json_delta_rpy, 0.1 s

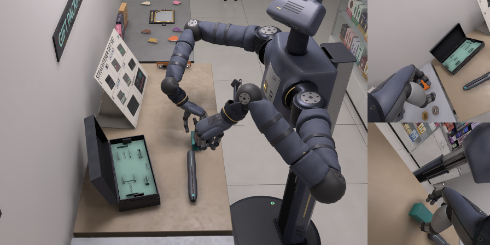R 380 -91 939, 2 34 -94, -100 7 0, 55, tips 15 12 124, 24 81 125, 6 82 125, -10 40 66, -21 39 60. L 419 319 1226, 0 0 -100, -100 9 0, 10, tips 15 -29 124, 15 -65 125, 6 -43 74, -10 -40 66, -21 -40 60. Base. Camera 624 1247 2112, -11 -76 -64, -99 14 1

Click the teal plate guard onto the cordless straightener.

{"right": {"position": {"x": 0.2, "y": 0.0, "z": -5.1}}}
